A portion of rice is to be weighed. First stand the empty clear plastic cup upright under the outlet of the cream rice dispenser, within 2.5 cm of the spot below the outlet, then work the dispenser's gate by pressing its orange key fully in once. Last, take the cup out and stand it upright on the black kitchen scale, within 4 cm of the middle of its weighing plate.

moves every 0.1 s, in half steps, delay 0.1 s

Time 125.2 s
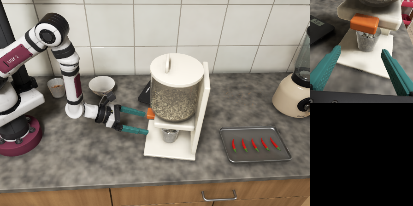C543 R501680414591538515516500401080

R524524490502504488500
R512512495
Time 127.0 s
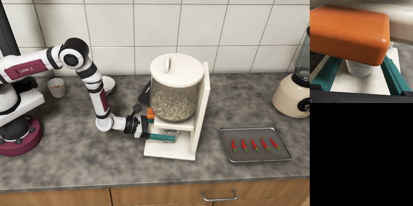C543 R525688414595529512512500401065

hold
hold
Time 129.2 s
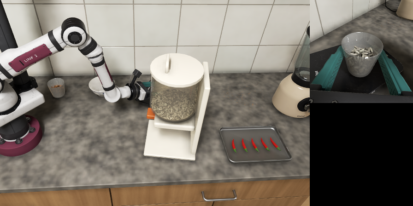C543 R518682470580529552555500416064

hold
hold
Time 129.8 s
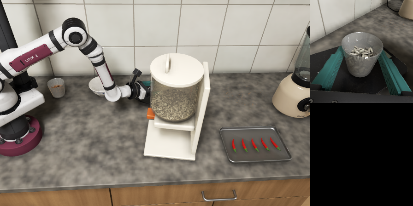C543 R518683473580529553555500417064

R498518529500498500500
R498520515
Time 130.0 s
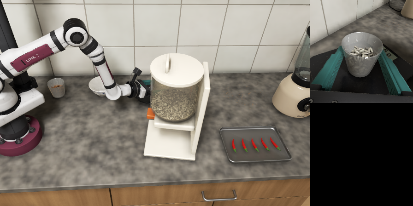C543 R518684476580529553555500417064

R499516506
R499508502500500500516
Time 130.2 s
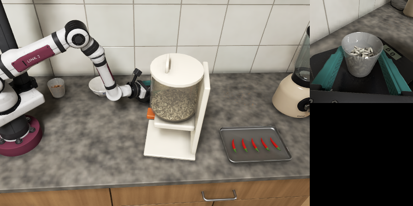C543 R518686478579529554556500417064

R500504500
hold
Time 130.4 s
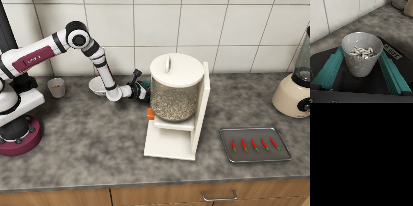C543 R518687478579529554556500417067

hold
hold
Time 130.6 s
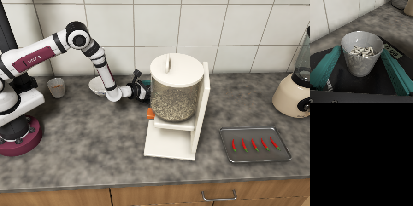C543 R518687478579529554556500417080

hold
R487494491
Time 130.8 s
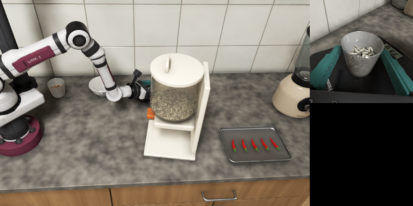C543 R518687478579529553556500417080

R470490479
R452484467
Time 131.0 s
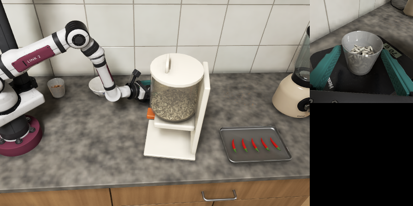C543 R516686476579529553556500417080

R440478460498500504500
R438472459495500509500
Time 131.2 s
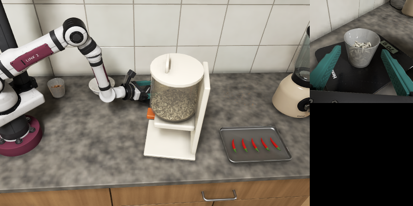C543 R510685473579530553556500417080

R447466464492500514500
R456462469488500518500
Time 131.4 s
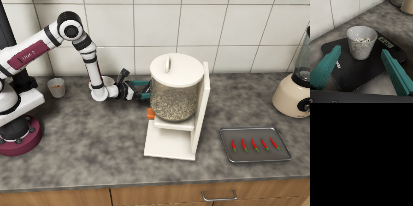C543 R504682468578534552556500417080

R463462475486500522500
R474470481488498518500
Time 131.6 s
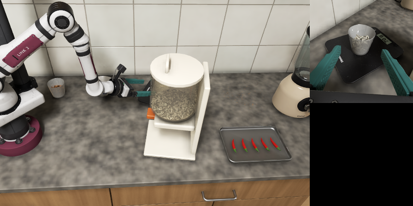C543 R500677465576541551556500417080

R482478488491498513500
R490488492
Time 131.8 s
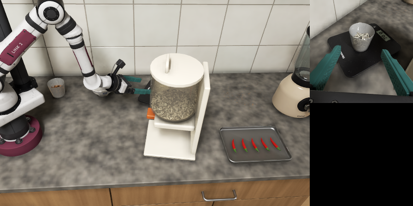C543 R497675464573548549556500417080

R496496498498500504500
hold
